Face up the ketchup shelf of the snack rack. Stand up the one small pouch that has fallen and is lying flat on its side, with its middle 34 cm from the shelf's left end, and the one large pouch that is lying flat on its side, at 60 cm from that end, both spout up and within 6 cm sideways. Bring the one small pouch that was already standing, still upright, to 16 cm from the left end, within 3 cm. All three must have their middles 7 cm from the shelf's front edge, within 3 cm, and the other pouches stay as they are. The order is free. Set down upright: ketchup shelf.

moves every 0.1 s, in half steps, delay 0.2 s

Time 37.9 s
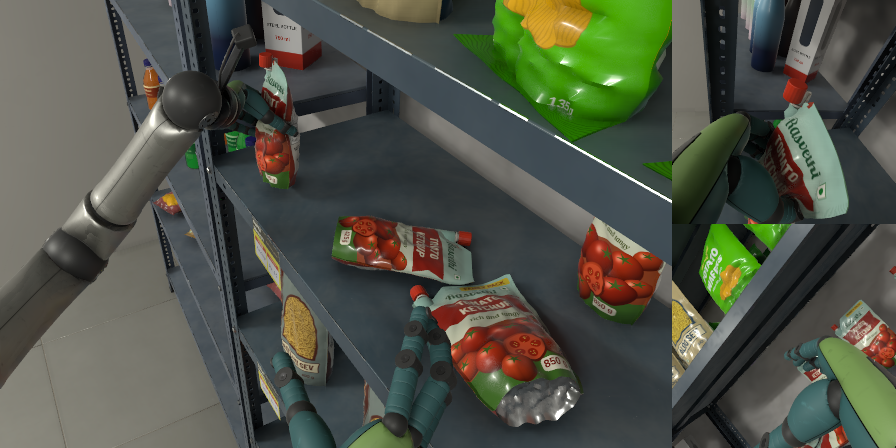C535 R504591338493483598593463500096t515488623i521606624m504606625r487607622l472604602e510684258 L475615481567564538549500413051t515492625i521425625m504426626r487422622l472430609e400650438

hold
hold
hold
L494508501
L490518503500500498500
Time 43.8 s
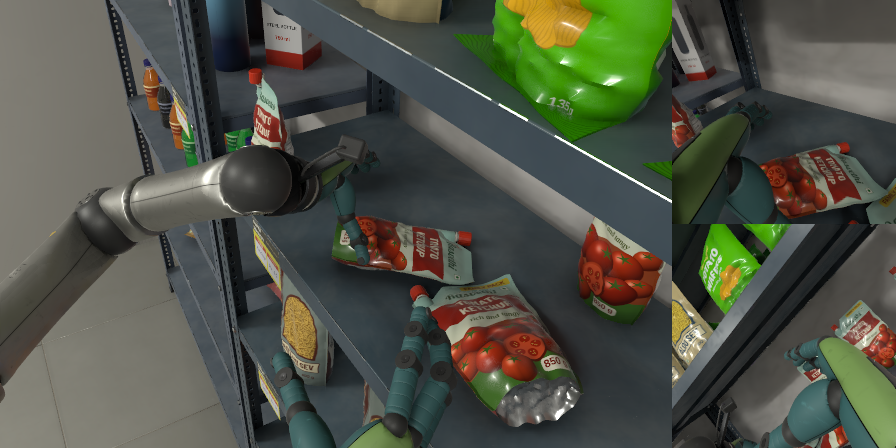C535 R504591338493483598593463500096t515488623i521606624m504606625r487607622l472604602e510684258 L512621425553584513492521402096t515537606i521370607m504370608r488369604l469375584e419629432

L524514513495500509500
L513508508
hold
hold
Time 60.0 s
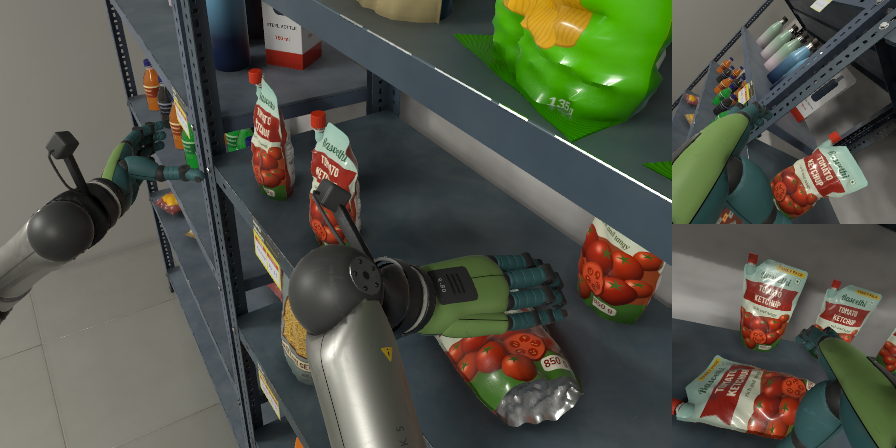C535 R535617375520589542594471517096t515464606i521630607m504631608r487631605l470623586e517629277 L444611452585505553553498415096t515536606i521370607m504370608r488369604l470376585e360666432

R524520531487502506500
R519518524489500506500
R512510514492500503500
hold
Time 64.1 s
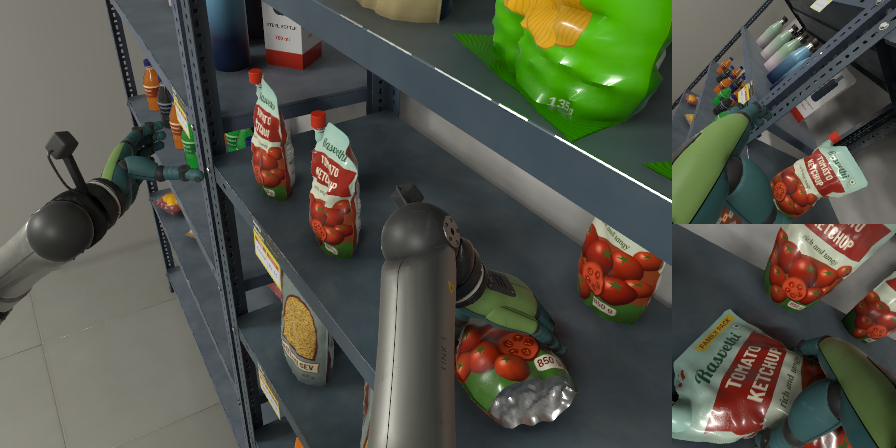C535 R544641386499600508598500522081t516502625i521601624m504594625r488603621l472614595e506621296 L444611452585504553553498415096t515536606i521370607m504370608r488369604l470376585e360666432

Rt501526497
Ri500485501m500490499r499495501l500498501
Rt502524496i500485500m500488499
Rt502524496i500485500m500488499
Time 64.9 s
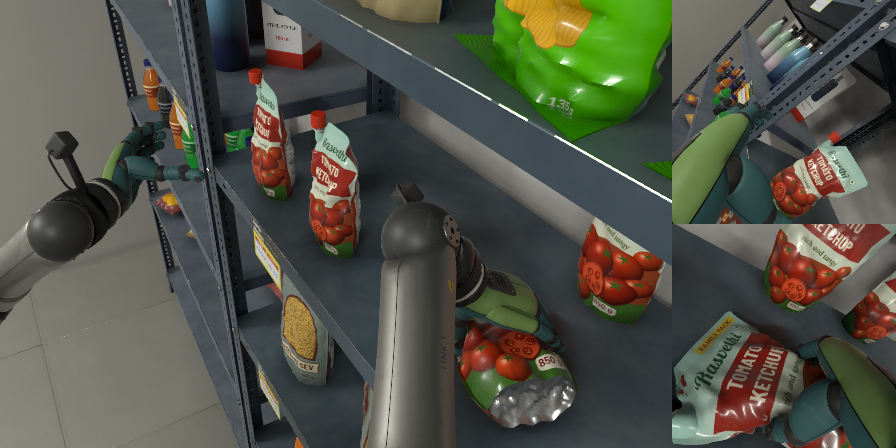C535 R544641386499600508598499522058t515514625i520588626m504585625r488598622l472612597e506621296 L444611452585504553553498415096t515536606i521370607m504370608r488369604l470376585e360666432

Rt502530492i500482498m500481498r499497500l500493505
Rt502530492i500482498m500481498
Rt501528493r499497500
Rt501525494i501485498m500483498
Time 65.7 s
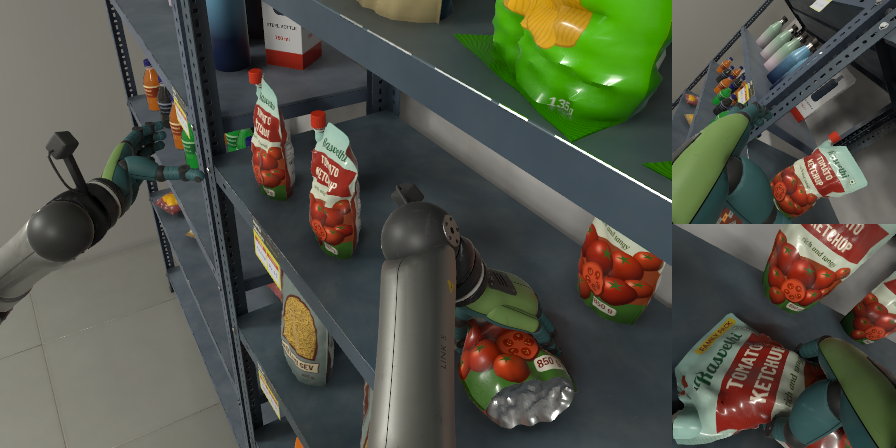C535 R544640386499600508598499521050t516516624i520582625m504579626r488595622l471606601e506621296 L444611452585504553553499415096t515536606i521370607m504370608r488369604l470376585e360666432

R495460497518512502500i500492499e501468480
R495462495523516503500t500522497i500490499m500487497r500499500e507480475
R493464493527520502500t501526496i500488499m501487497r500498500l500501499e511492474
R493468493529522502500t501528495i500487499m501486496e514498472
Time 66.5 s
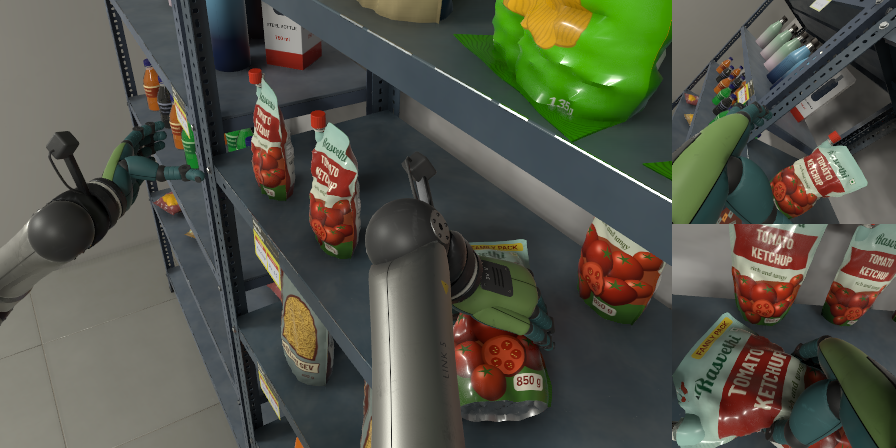C535 R542629385502592539600499498050t514514624i520581625m504576627r488593622l472606601e510615287 L444611452585504553553499415096t515536606i521370607m504370608r488369604l470376585e360666432

R491474495528522496500t502516498i501493499r500499500e508502483
R491474495527522494500t502514499i501494500m500490498e506500483
R491474493527522494500e504500487
R491474495527520494500t502520498i500491500m500489497l500499501e505500489
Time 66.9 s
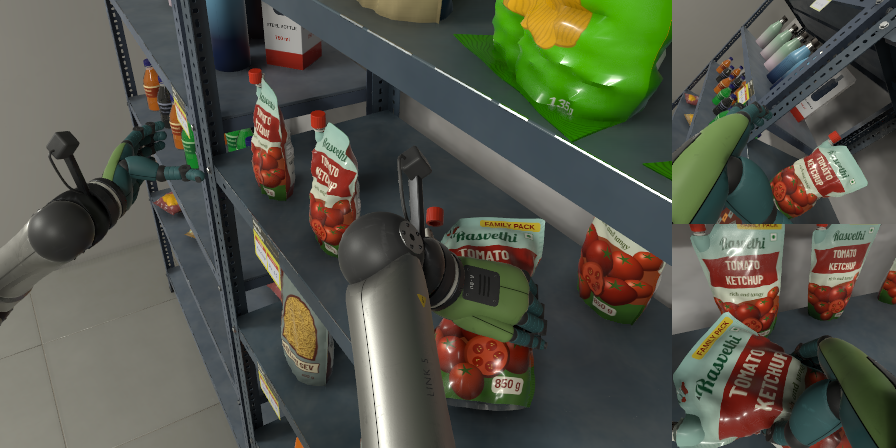C535 R541624385512581557598499481053t514512624i520582625m504576627r488593622l472605602e512615282 L444611452585505553553498415096t515536606i521370607m504370608r488369604l470376585e360666432

R491476495527520492500t503528495i500487499m501486496r500498500e503500494
R491478495527522490500t504537492i500483498m501484495r500497500l500498501e502500498
R489480495525522489500i500483498r500497500l500498501e498500502
R490482497525522489500t504529494i500487498m501486496r500497500l500498501
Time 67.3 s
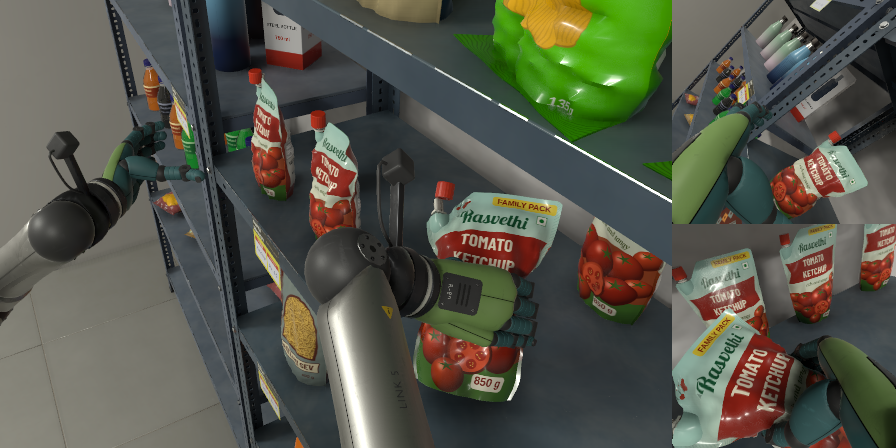C535 R540618385527566570594499465052t514512624i520581625m504576627r488592622l472603603e513616280 L444611452585505553553498415096t515536606i521370607m504370608r488369604l470376585e360666432

R490482497526522486500t503520497i501490499l500498501
R490484497524520487500t503514498i501493499m500488497r500498500l500498501e498514516
R490486497524522487500t503511499i501495500m500489498r500499500e495514521
R490488499522522485500t503510499i500496500m500490498l499499501e493506523
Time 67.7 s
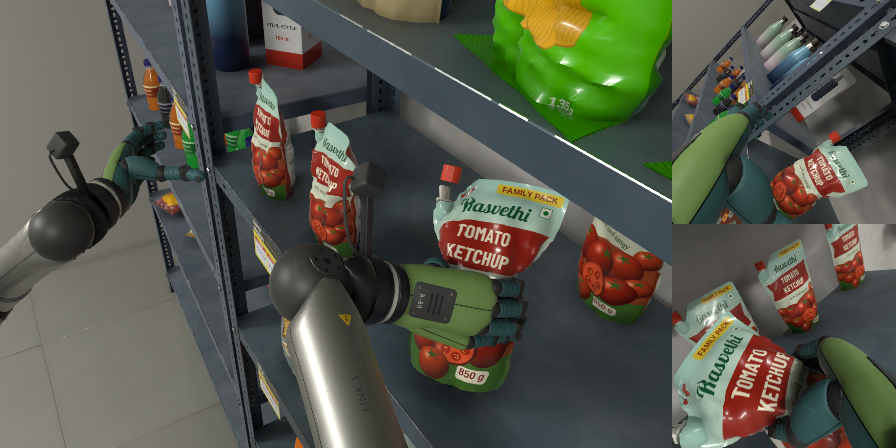C535 R538614384544548576587499450046t513516624i520579625m504575627r488591622l473599605e513617281 L444611452585505553553498415096t515536606i521370607m504370608r488369604l470376585e360666432

R490490499522522481500t503511499i500496500e491502523
R492492499522522481500t503515499e489504526
R492494501522522481500t504522498i501491499m500488497l500501500e488506530
R490494501522522481500t505531496i501487499m501486496r500498500e486518534
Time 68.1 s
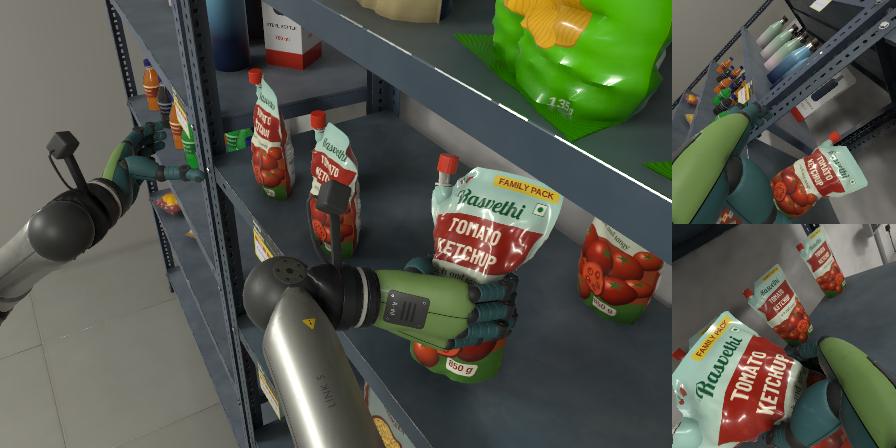C535 R537612384562527574577499436055t512508624i520581625m504575627r488591622l472597606e511619286 L444611452585505553553498415096t515536606i521370607m504370608r488369604l470376585e360666432

R490494501519522479500t505535494i501485498m501485495r500497500e487528536
R492496501517520479500t505532494l500498501e487526536
R492498501517518479500t504525496i500490499m500488496e486532534
R490500499515518480500t504517498i500494500m500490497e486540534
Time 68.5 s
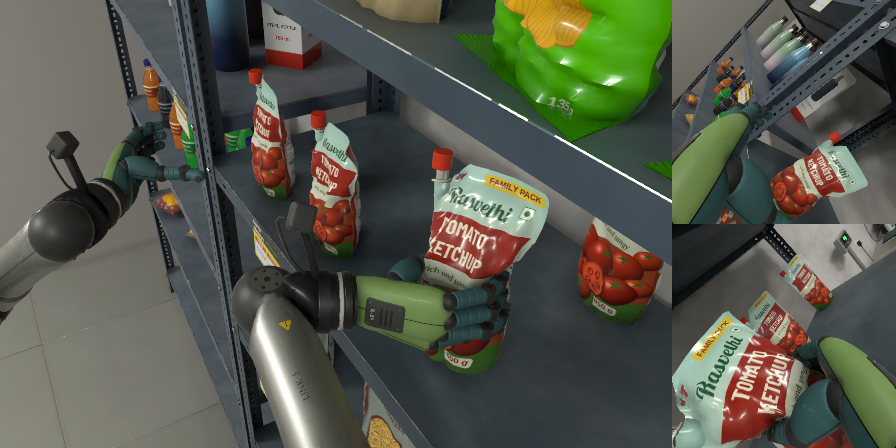C535 R536610384576506565565499424046t511515624i520578625m504574627r488590622l473597606e509623293 L444611452585505553553498415096t515536606i521370607m504370608r488369604l470376585e360666432

R490500499514516482500t504513499i501496500r500499500e486542532
R488500500512514484500t504510499i501497500m501491498e486540528
R486498500510512486500t504511500i501497500m501492498e486558528
R484498500507508489500t505516499i501495500m501490498e483574526
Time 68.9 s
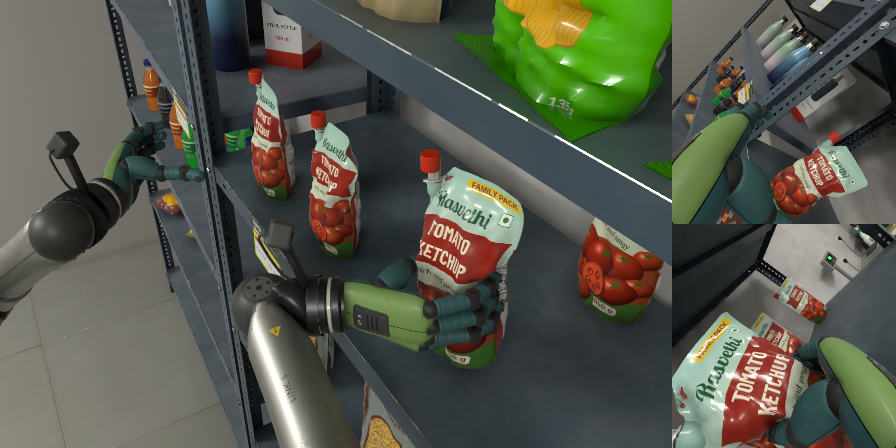C535 R534610384583488555555500416051t511511624i520580626m503574627r487589622l473596607e506631300 L444611452585505553553498415096t515536606i521370607m504370608r488369604l470376585e360666432

R484500498505506491500t505524498i501491499m500489497r500498500e483568523
R487498496t506534495i500486498m500486496r500497500e488540514
R495494497504502497500t506540492i500483497m501484495r500496500l500498501
Rt506535492i500485498m501485495
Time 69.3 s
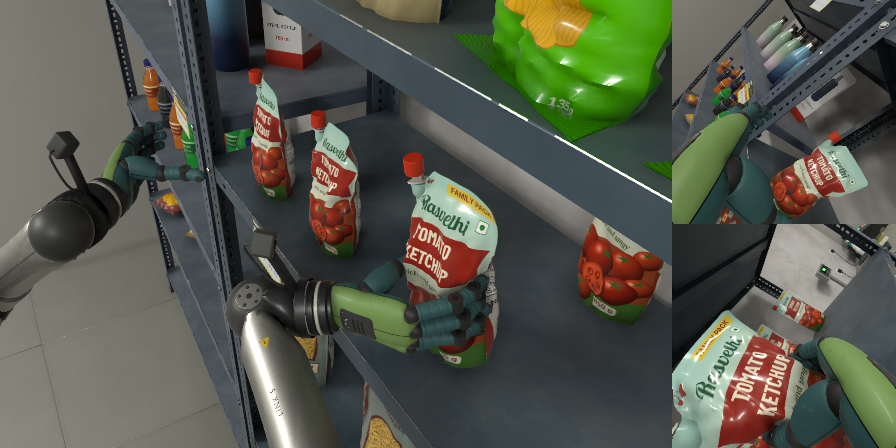C535 R531611383585481549550500413053t511509624i520580625m503574627r487589622l473596607e502645306 L444611452585505553553498415096t515536606i521370607m504370608r488369604l470376585e360666432

Rt505525495i501490499m501488496l500499501
Rt505517498i501494500m500490497r500498500
Rt504512499i501496500
Rt504511499i500497500m500492498r500499500l500499501
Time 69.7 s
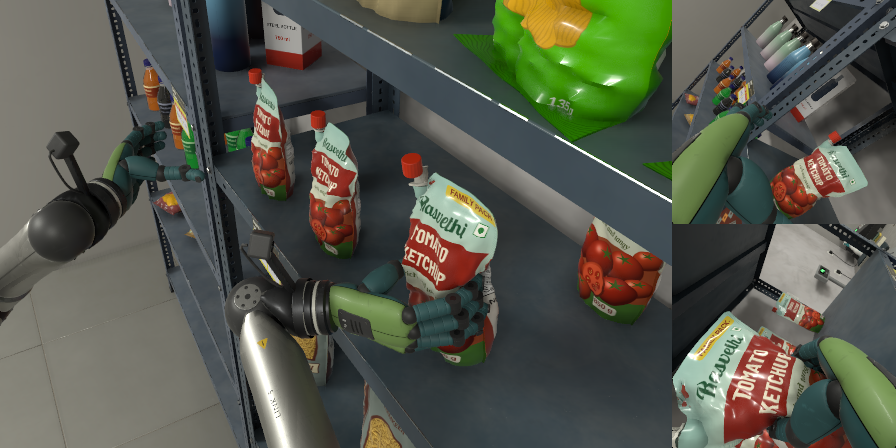C535 R531610383585479548549500413043t511517624i520577625m504573627r487588622l472595607e502647306 L444611452585505553553498415096t515536606i521370607m504370608r488369604l470376585e360666432

R498496500t504511499i501497500
hold
Rt504518499i501494499l500495502
Rt504525498i500491499m501489497r500498500
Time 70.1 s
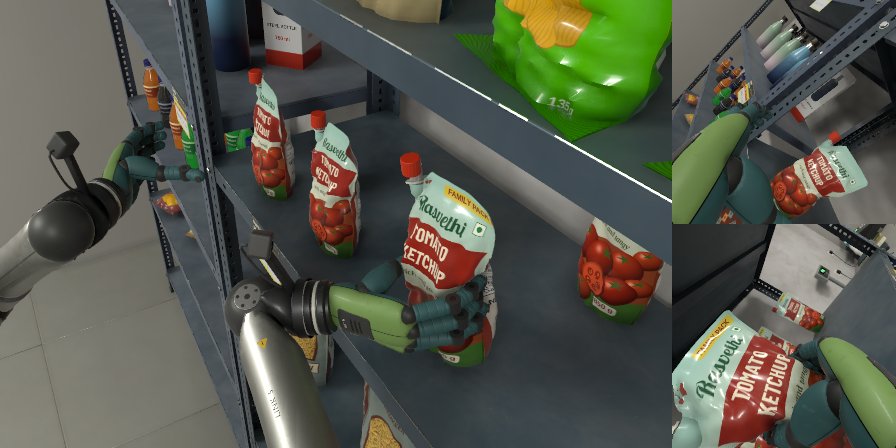C535 R531610383585479548549500413054t511508624i520580626m503574627r487588622l473594607e502647307 L444611452585505553553498415096t515536606i521370607m504370608r488369604l470376585e360666432

Rt505531495i500487498m501487496r500497500l500495502
Rt505531495l500499500
Rt505528496i500490499l500499500
Rt504521498i501493500m500490497l501499500
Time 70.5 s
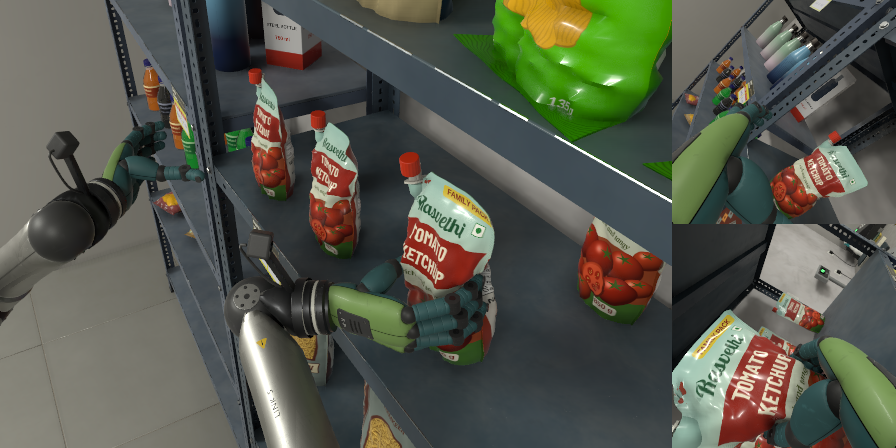C535 R531610383585479548549500413049t512512624i520578625m504572627r487586622l472591609e502647307 L444611452585505553553498415096t515536606i521370607m504370608r488369604l470376585e360666432

Rt504516499i501495500m500492498
Rt504513499i501496500
Rt503513499i500497500m501493498
Rt503517499i500496500
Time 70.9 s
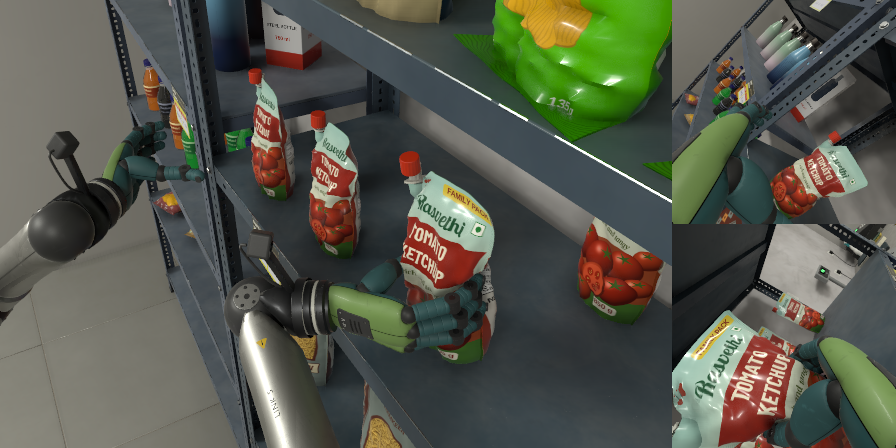C535 R531610383585479548549500413051t512510624i521579625m503572627r487586622l472590609e502647307 L444611452585505553553498415096t515536606i521370607m504370608r488369604l470376585e360666432

Rt503523498i500493499m501491497
Rt504529497i500489499m500489497r501498500
Rt504531496i500488498m500488496
Rt505529496i500490499
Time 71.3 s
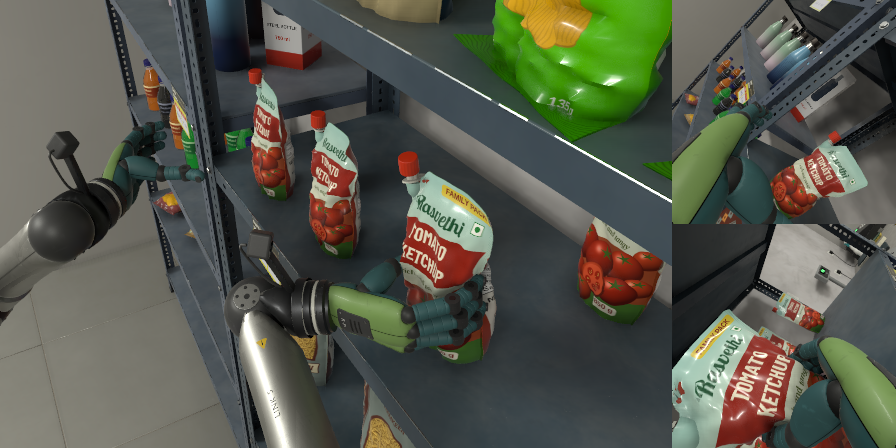C535 R531610383585479548549500413054t512508624i520579625m504573627r487586622l472590609e502647307 L444611452585505553553498415096t515536606i521370607m504370608r488369604l470376585e360666432

Rt504524497i501492499m501490497
Rt504519498i501495499m501492497
Rt504516499i501496500m501492498
Rt504514499i500497500m501493498r500499500
hold
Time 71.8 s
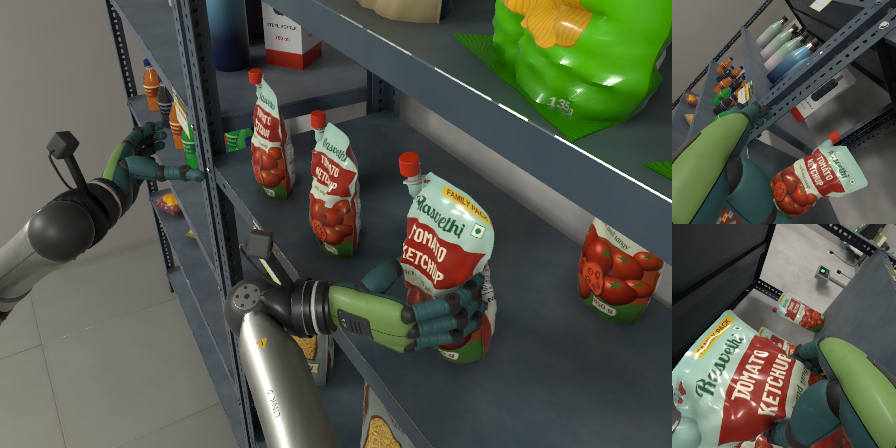C535 R531610383585479548549500413049t512511624i521578625m504572627r488585622l472590609e502647307 L444611452585505553553498415096t515536606i521370607m504370608r488369604l470376585e360666432

Rt503521498i500493499m500491497
Rt504528497i500490499m500489497r500498500
R499500496t504531496i500488499m500488496
R501508490t504529496i500490499
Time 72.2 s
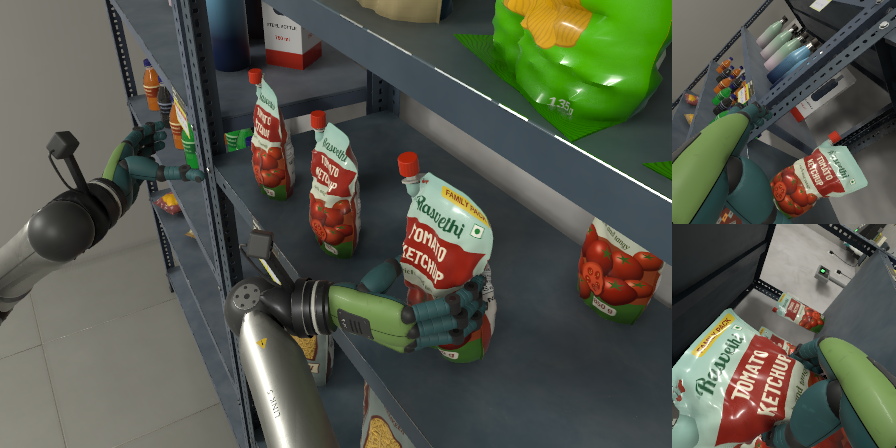C535 R531610383585479548549500413054t512508624i520580625m504573627r488585622l473590609e502647307 L444611452585505553553498415096t515536606i521370607m504370608r488369604l470376585e360666432

R504516485498500502500t504525497m501490497e507526489
R504522485t504520497i501494499m501491497e505534489
R502522488500500502500t504516499i501496500m501492498r500499500e503528490
R501518492t504514499i501497500m501493498
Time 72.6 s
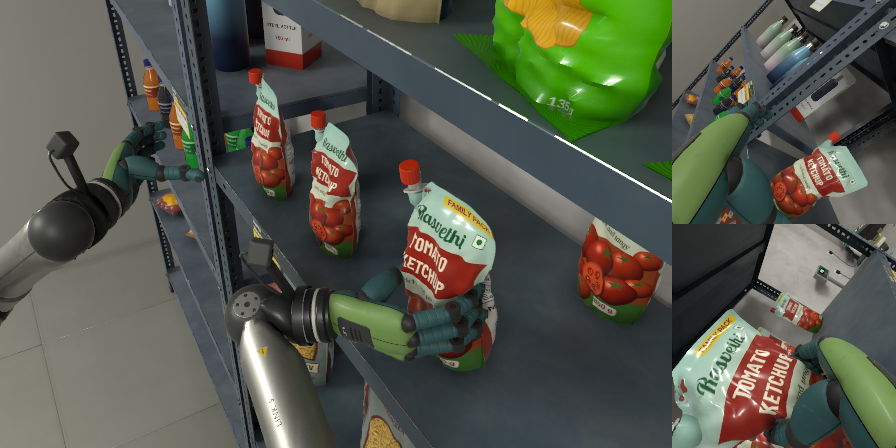C535 R531613381585480549550500413048t512512624i520578625m503572627r488585622l472590609e502650305 L444611452585504553553498415096t515536606i521370607m504370608r488369604l470376585e360666432

R499512496i500496500
R500506498t503520498i500494499m500491497
R500502500t503526497i500490499m500490497r500498500
Rt503530496i500488499m500488496l499500500
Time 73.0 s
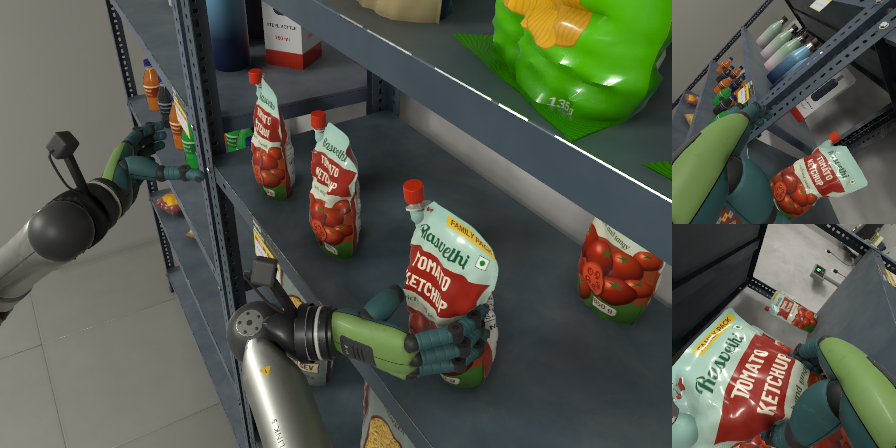C535 R531617379585481549550500413054t513508624i521580625m504573627r488585622l473590609e503654303 L444611452585504553553498415096t515536606i521370607m504370608r488369604l470376585e360666432

Rt503528496i500489499m501489496
R500502500t502523497i500492499m501491497r500499500l499501500
Rt501503502i500509499m500511499r500512498l499509497
Rt501470495i500531493m500541492r500530492l498523487
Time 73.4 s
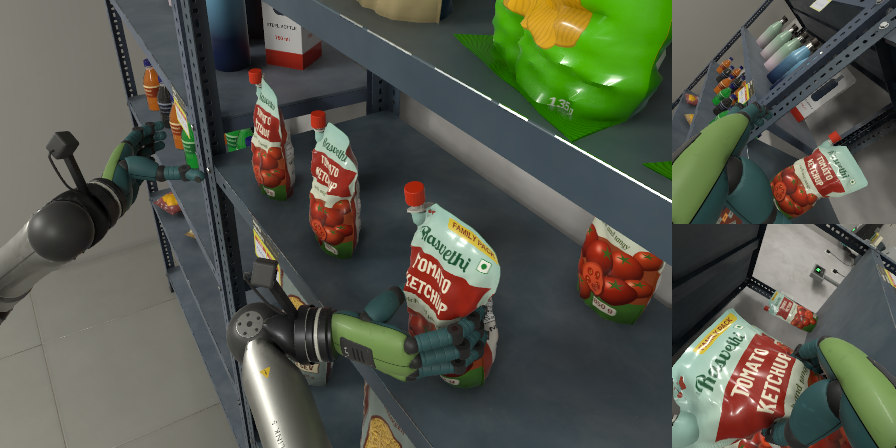C535 R531617379585481549549500413049t514512624i521578625m503572627r488585622l473590609e503654303 L444611452585504553553498415096t515536606i521370607m504370608r488369604l470376585e360666432

Rt499459486i500547483m500553482r500540484l497529480
Rt498462480i501540482m501543481r500531486l497527477
Rt499477484i501524486m501521488l498516484
Rt502492493i500506495m500507496r500507496
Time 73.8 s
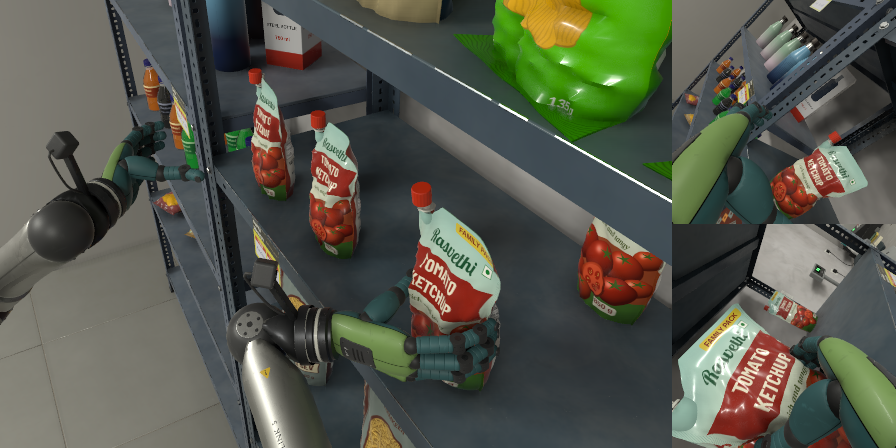C535 R531618379585481549550501413096t515486621i520608619m503609620r488613615l472609599e503655303 L444611452585504553553498415096t515536606i521370607m504370608r488369604l470376585e360666432

Rt502499498r500503498
hold
hold
hold
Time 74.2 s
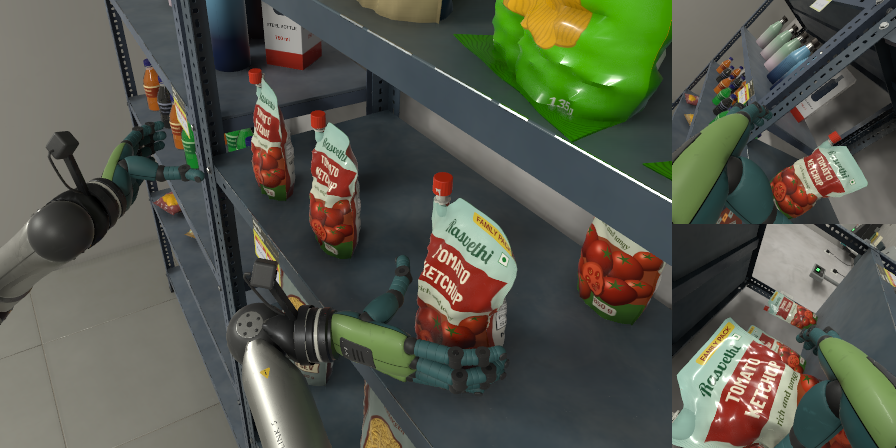C535 R531618379585481548549501413096t515464607i521630606m504631608r488630605l470624585e503655303 L444611452585504553553498415096t515536606i521370607m504370608r488369604l470376585e360666432

hold
R500502500
hold
hold
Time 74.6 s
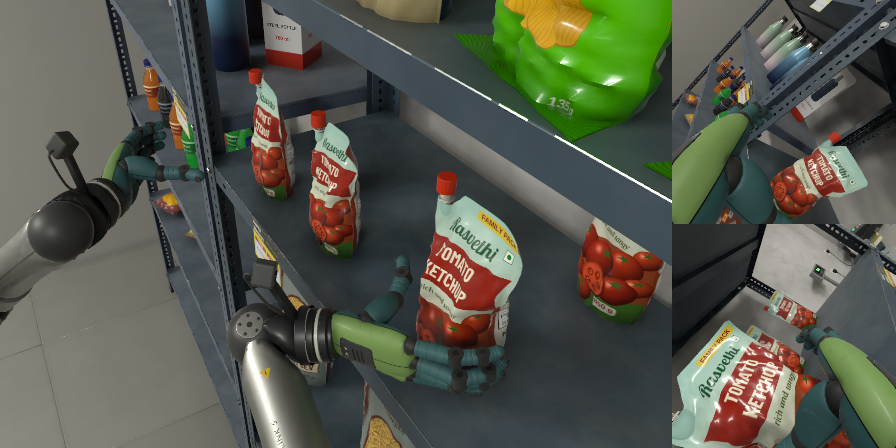C535 R531618379585481548549501413096t515464606i521630606m504631608r487631605l470624585e503655303 L444611452585504553553498415096t515536606i521370607m504370608r488369604l470376585e360666432

hold
hold
hold
hold
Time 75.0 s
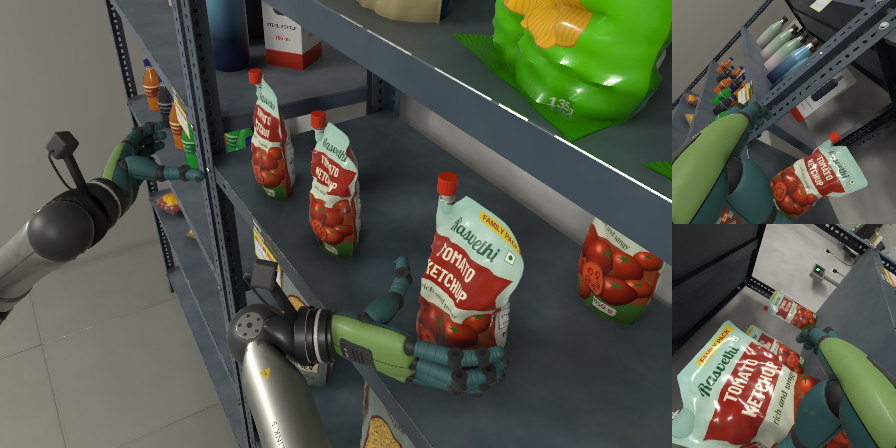C535 R531618379585481548549501413096t515464606i521630606m504631608r487631605l470624585e503655303 L444611452585504553553498415096t515536606i521370607m504370608r488369604l470376585e360666432

hold
hold
hold
hold
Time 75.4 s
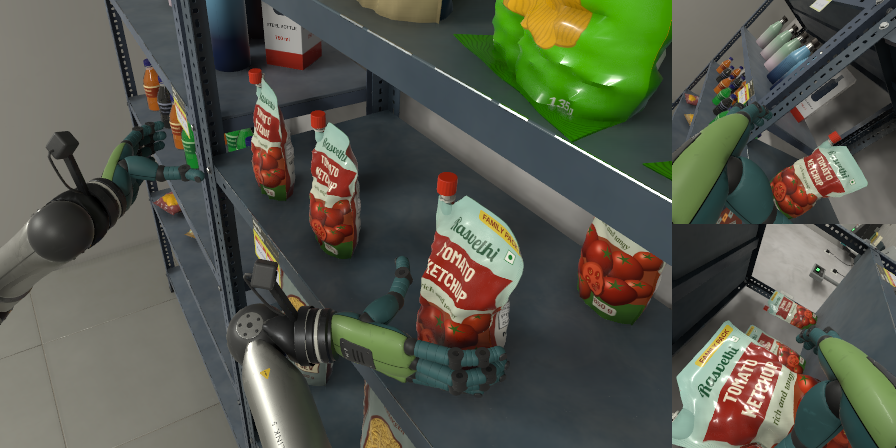C535 R531618379585481548549501413096t515464606i521630606m504631608r487631605l470624585e503655303 L444611452585504553553498415096t515536606i521370607m504370608r488369604l470376585e360666432

hold
hold
hold
hold
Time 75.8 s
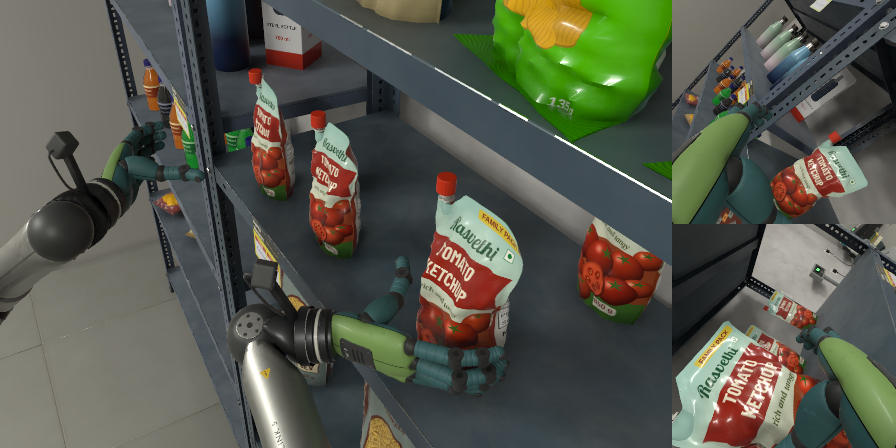C535 R531618379585481548549501413096t515464606i521630606m504631608r487631605l470624585e503655303 L444611452585504553553498415096t515536606i521370607m504370608r488369604l470376585e360666432

hold
hold
hold
hold
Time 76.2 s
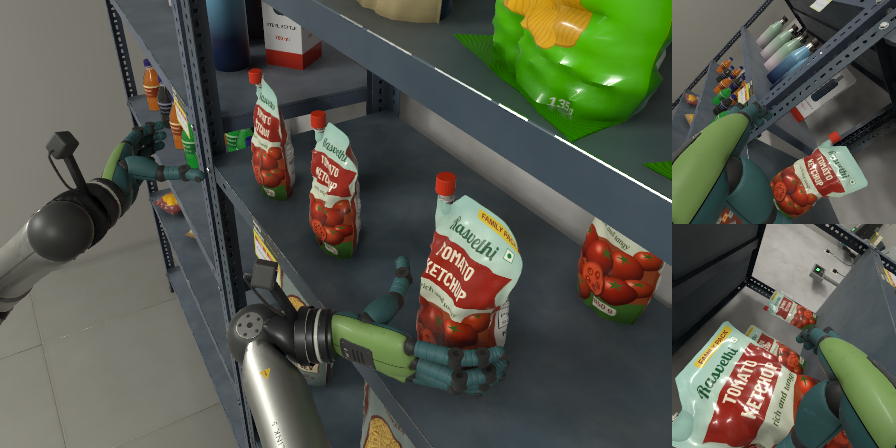C535 R531618379585481548549501413096t515464606i521630606m504631608r487631605l470624585e503655303 L444611452585504553553498415096t515536606i521370607m504370608r488369604l470376585e360666432

hold
hold
hold
hold
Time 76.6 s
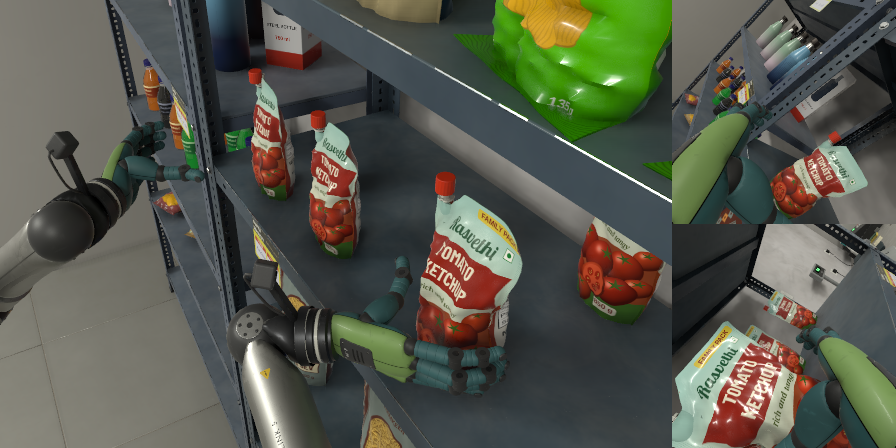C535 R531618379585481548549501413096t515464606i521630606m504631608r487631605l470624585e503655303 L444611452585504553553498415096t515536606i521370607m504370608r488369604l470376585e360666432

hold
hold
hold
hold
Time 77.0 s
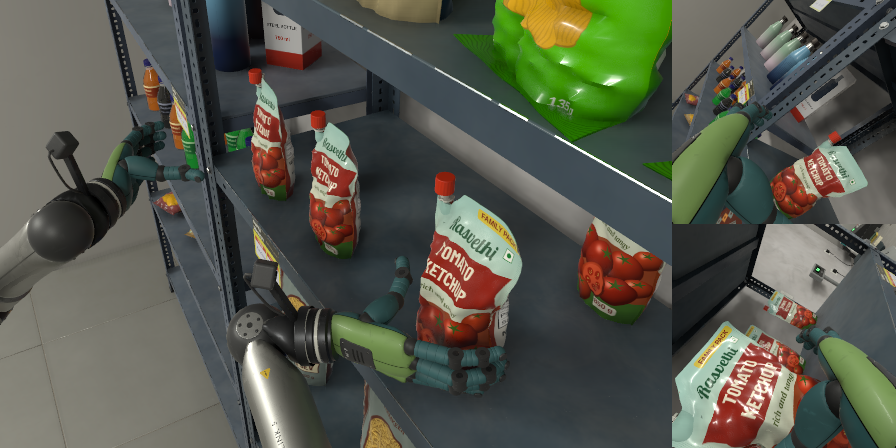C535 R531618379585481548549501413096t515464606i521630606m504631608r487631605l470624585e503655303 L444611452585504553553498415096t515536606i521370607m504370608r488369604l470376585e360666432

hold
hold
hold
R502500502
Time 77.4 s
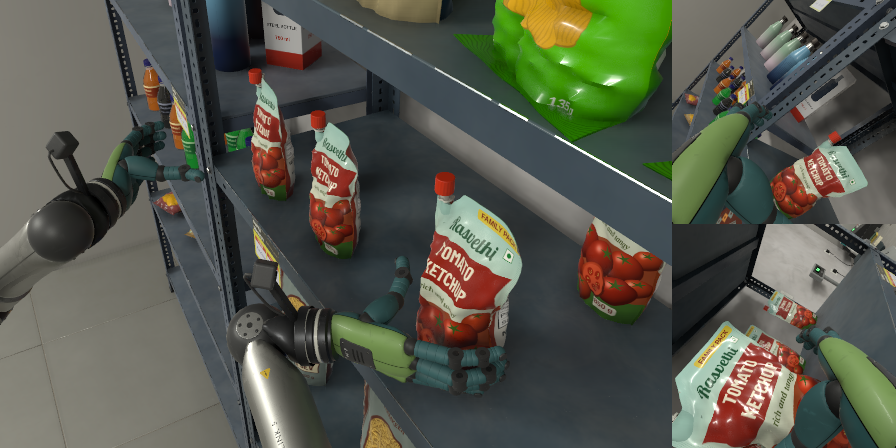C535 R531618379585481548549501413096t515464606i521630606m504631608r487631605l470624585e503655303 L444611452585504553553498415096t515536606i521370607m504370608r488369604l470376585e360666432

R505500509
R506500517e495486511
R511498521e497480508
R516498516e497480506
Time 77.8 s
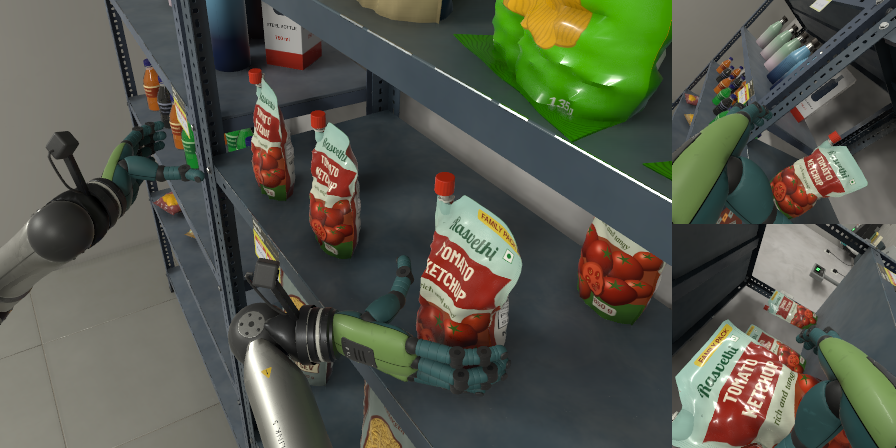C535 R532618380585481549549501413096t515464606i521630606m504631608r487631605l470624585e503655304 L444611452585504553553498415096t515536606i521370607m504370608r488369604l470376585e360666432

R516500512e501484504
R513500508e500486502
R507500505e500490500
R504500501
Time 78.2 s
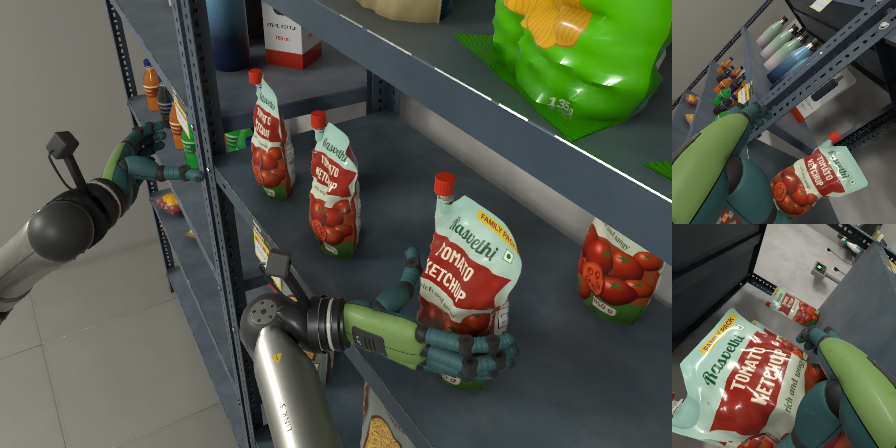C535 R535618384585481548549501413096t515464606i521630606m504631608r487631605l470624585e502650305 L444611452585504553553498415096t515536606i521370607m504370608r488369604l470376585e360666432

hold
hold
Rt500502503i500497503m500496503r500497503l501497504
Rt500508508i500491508m500491508r500491507l502492509
Rt500511510i500488510m500487510r500487510l502489511
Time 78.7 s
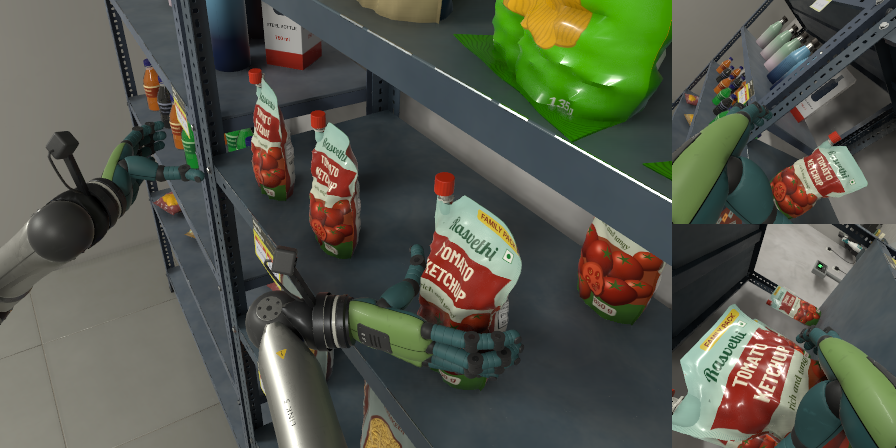C535 R536618384585481548549501413096t515464606i521630606m504631608r487631605l470624585e502649306 L444611452585504553553498415096t515536606i521370607m504370608r488369604l470376585e360666432

Rt500511508i500488509m500487509r500487509l501489510
Rt500508505i500487509m500487509r500488508l500488509
Rt500505503i500488508m500488507r500489507l500489507
Rt500504502i500487507m500487505r500489505l500491506
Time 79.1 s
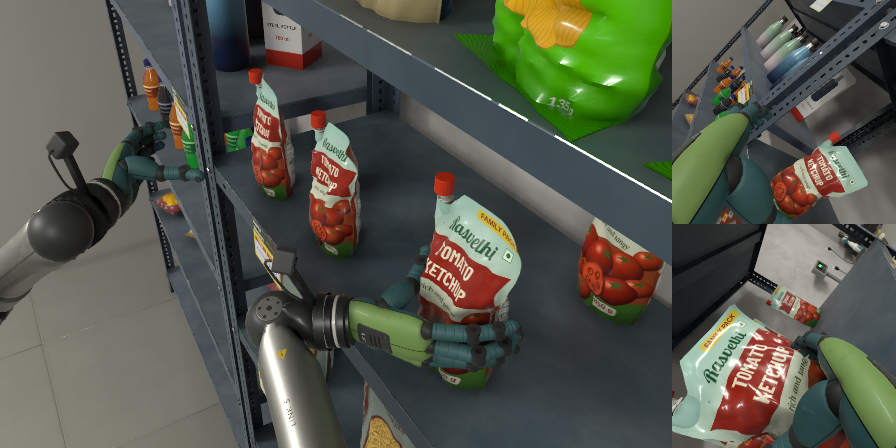C535 R536618384585481548549501413096t515474616i521619616m504618618r488618614l472613596e502649305 L444611452585504553553498415096t515536606i521370607m504370608r488369604l470376585e360666432

Rt500504502i500486504m500487502r500488503l500491505
Rt500506503i500488502m500488500r500489501
Rt500508504i500490500m500489500r500488500l500494503
Rt500511504m500488500r500488500
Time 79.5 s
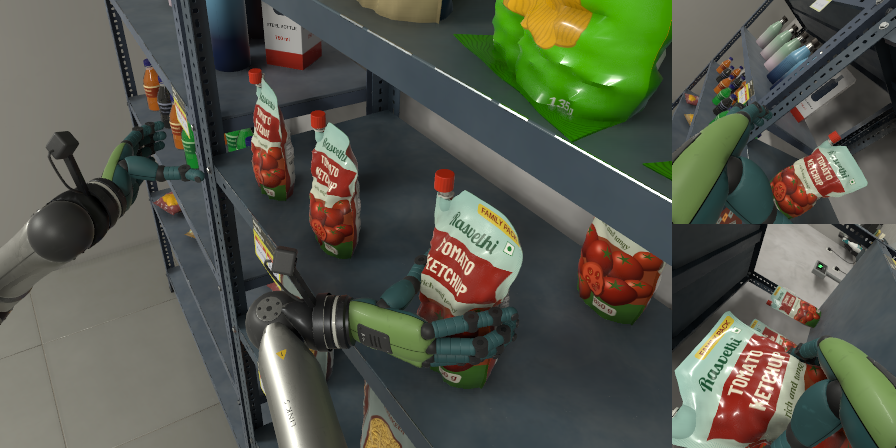C535 R536618384585481548549500413096t515481619i521602625m504602626r488604621l472603603e502649305 L444611452585504553553498415096t515536606i521370607m504370608r488369604l470376585e360666432

Rt500512503i500492499m500488500r500488500
Rt500511502i500489500m500488500r500488500l500499500
Rt500511501i500488500m500489500r500488500l500506497
Rt500502501i501489500m500495500r500490500
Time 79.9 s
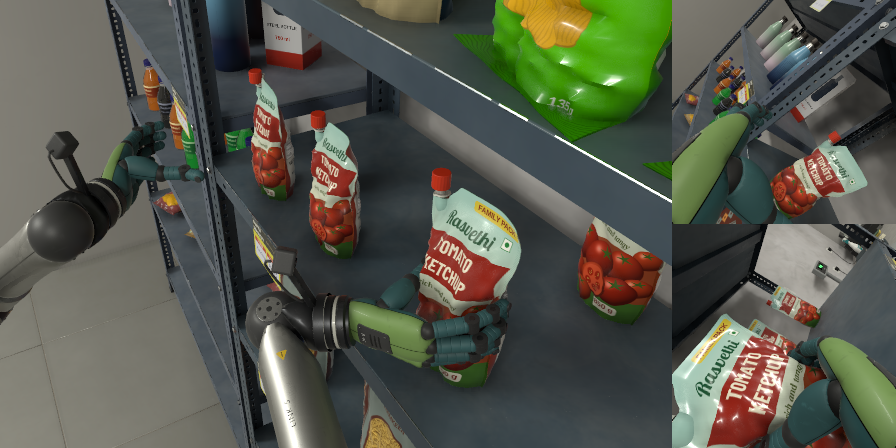C535 R536618384585481549549500413084t515490624i521591625m504588625r488590622l472600605e502649305 L444611452585504553553498415096t515536606i521370607m504370608r488369604l470376585e360666432

Ri501495500m500495500r500501500l499506497
Ri500495500
Rt501513502i500497499m500498499r500499500l500499501
Rt501526503i499490499m500494498r500498500
